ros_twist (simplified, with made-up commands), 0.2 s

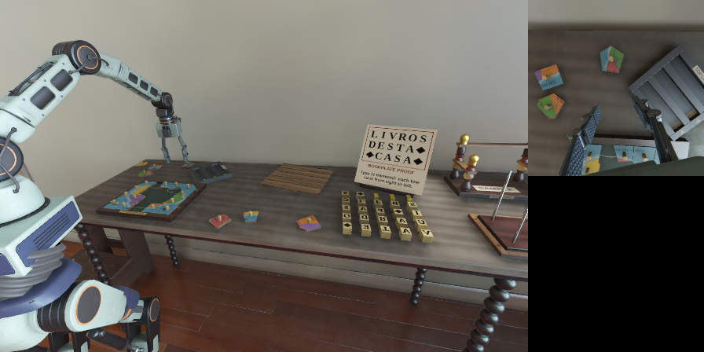R 616 -251 87, 10 0 -99, -6 -100 -1, 70. Base. Camera -556 -602 488, 91 -5 -42, -9 -99 -7

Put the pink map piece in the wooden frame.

twist: {linear: {x: 0.230, y: -0.042, z: 0.003}, angular: {x: -0.04, y: -0.22, z: -0.15}}
gripper: {position: 0.070}
cmd_vel: {linear: {x: 0.000, y: 0.000}, angular: {z: 0.00}}
